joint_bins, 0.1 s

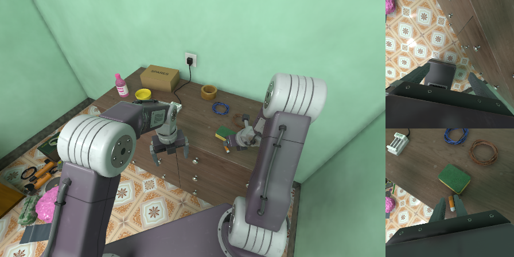R joints 34 32 131 115 20 -142, 431 -340 57, 52 3 -86, -5 -100 -7, 25. L joints -36 38 90 0 53 36, 403 -58 101, 0 0 -100, 0 -100 0, 110. Torso joints 618. Camera 16 -25 727, 62 -20 -75, -31 -95 0

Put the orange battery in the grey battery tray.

129 128 128 128 128 127 58 128 128 128 128 128 128 255 128
